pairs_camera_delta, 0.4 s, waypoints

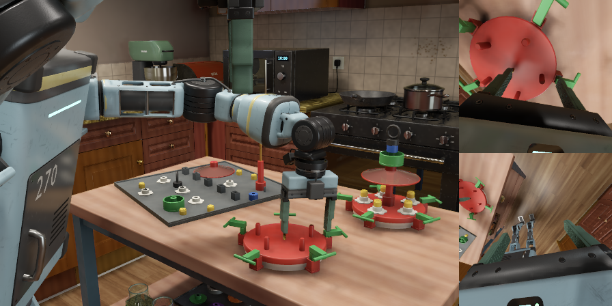R 12 -88 524, 2 97 25, 2 25 -97, 110. L 170 161 1004, -3 97 25, 98 -2 20, 89. Base. Camera 473, -2 -97 -25

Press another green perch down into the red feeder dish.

R: position x=+0 y=+0 z=+0 | L: position x=-22 y=-25 z=-4 rotation rx=+0.0 ry=+7.9 rz=+2.5 | base forward=+0 left=+0 turn_left=+0.0
